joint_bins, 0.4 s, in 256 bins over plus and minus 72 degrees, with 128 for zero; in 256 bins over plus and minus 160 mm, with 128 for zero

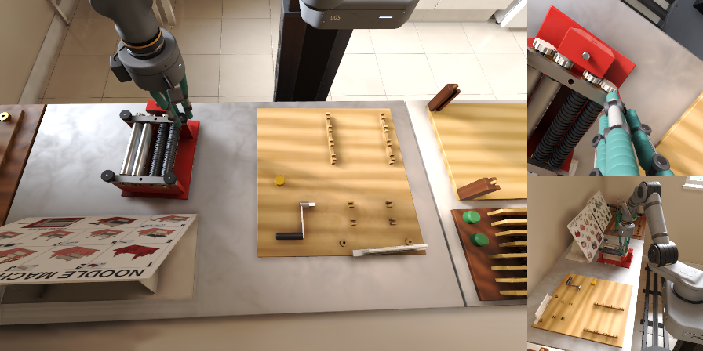R joints 33 26 36 99 -13 52 34, 392 -417 119, 0 0 -100, -96 29 0, 24. Torso joints 767. Base. Camera 763 -239 632, -37 3 -93, 3 100 2

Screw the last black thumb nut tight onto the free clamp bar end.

117 144 130 124 128 129 205 33 128 128 128 128
